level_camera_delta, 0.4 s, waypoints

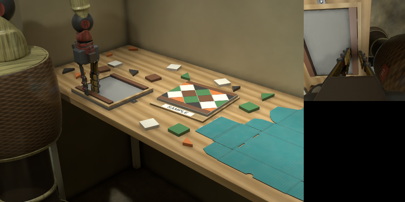R -281 669 1531, 0 100 0, -74 0 -68, 28. Base. Camera 709, -2 43 90, 100 5 0

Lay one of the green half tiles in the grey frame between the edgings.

R500498500500500500501 B500500500
